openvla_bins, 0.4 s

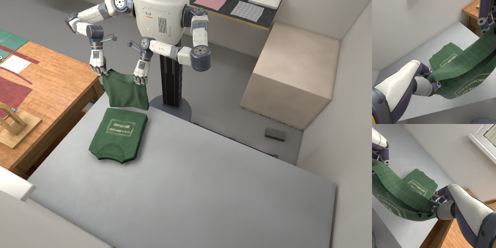R -464 -295 1328, 5 54 84, -5 84 -54, 0, tips 14 49 121, 27 55 125, 2 59 127, -13 51 122, -28 52 110. L -269 -248 1336, -12 51 85, 29 -80 52, 0, tips 27 -42 123, 22 -61 127, 4 -52 125, -12 -48 121, -28 -49 109. Base. Camera 1299, 4 -54 -84

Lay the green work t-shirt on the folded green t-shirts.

124 148 120 131 128 128 0 128 128 128 128 128 128 128 128 128 128 128 128 128 128 128 124 149 120 130 128 128 0 128 128 128 128 128 128 128 128 128 128 128 128 128 128 128 128 128 128
